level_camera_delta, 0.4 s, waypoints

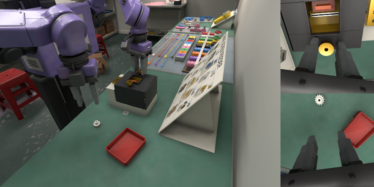R -174 293 370, 0 100 -1, 99 0 14, 38. L -16 312 584, 0 100 1, -76 0 65, 33. Base. Camera 1244, -3 60 80, 100 5 0

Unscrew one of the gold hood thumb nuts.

R500500500 L501499500500630502500
